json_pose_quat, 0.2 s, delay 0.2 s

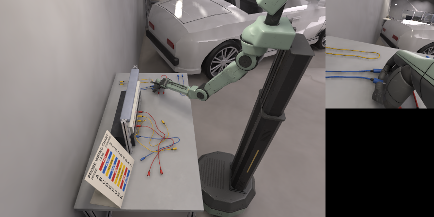R 726 -354 819, 48 -4 -88, 10 -99 10, 0, tips 24 42 128, 25 67 131, 8 53 77, -13 50 70. Base. Camera 274 1068 1977, 19 -71 -68, -97 -24 -1
{"arm": {"position": [0.726, -0.354, 0.819], "rotation": [0.038, 0.967, 0.061, 0.243], "gripper": 0.000, "thumb": [0.024, 0.042, 0.128], "index": [0.025, 0.067, 0.131], "middle": [0.008, 0.053, 0.077], "ring": [-0.013, 0.050, 0.070]}, "base": [0.000, 0.000, 0.000]}

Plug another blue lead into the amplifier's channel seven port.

{"arm": {"position": [0.726, -0.354, 0.831], "thumb": [0.025, 0.055, 0.121], "index": [0.028, 0.053, 0.123], "middle": [0.008, 0.054, 0.076], "ring": [-0.013, 0.052, 0.067]}}
